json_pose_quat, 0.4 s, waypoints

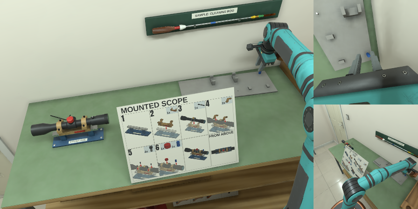R 813 -161 922, 23 1 -97, 97 -1 23, 27. Base. Camera -147 447 1757, 69 -6 -72, -15 -99 -7
{"arm": {"position": [0.813, -0.161, 0.922], "rotation": [0.081, 0.704, 0.700, 0.086], "gripper": 0.027}, "base": [0.000, 0.000, 0.000]}

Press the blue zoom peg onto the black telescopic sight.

{"arm": {"position": [0.819, -0.185, 0.918], "rotation": [0.086, 0.703, 0.701, 0.085]}}
